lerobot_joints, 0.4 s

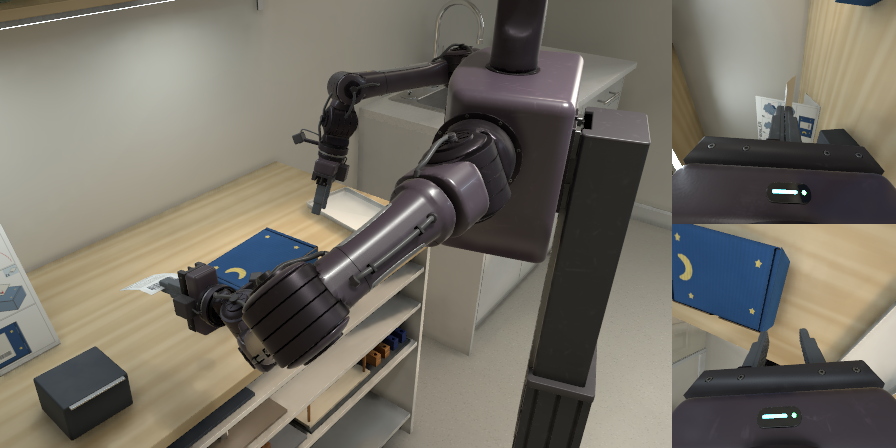R joints 67 64 -76 107 -71 -7 122, 474 -243 152, 15 23 -96, 13 -97 -21, 44. L joints 66 66 -118 108 45 -18 -24, 575 221 197, 94 -31 -16, -14 9 -99, 0. Torso joints 850. Base. Camera -35 983 850, 31 -81 -49, -93 -36 1
{"right_j1.pos": 67.3, "right_j2.pos": 64.5, "right_j3.pos": -76.4, "right_j4.pos": 106.8, "right_j5.pos": -70.8, "right_j6.pos": -6.6, "right_j7.pos": 121.6, "right_grip.pos": 40, "left_j1.pos": 65.5, "left_j2.pos": 66.1, "left_j3.pos": -118.0, "left_j4.pos": 108.2, "left_j5.pos": 44.7, "left_j6.pos": -18.3, "left_j7.pos": -24.1, "left_grip.pos": 0, "t1.pos": 850.2, "forward.pos": 0.0, "left.pos": 0.0, "turn_left.pos": 0.0}

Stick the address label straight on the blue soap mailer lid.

{"right_j1.pos": 67.4, "right_j2.pos": 64.6, "right_j3.pos": -76.3, "right_j4.pos": 106.9, "right_j5.pos": -70.9, "right_j6.pos": -6.6, "right_j7.pos": 121.6, "right_grip.pos": 40, "left_j1.pos": 59.7, "left_j2.pos": 50.7, "left_j3.pos": -118.0, "left_j4.pos": 107.9, "left_j5.pos": 57.6, "left_j6.pos": -29.9, "left_j7.pos": -36.0, "left_grip.pos": 0, "t1.pos": 849.4, "forward.pos": -0.1, "left.pos": 0.0, "turn_left.pos": 0.0}
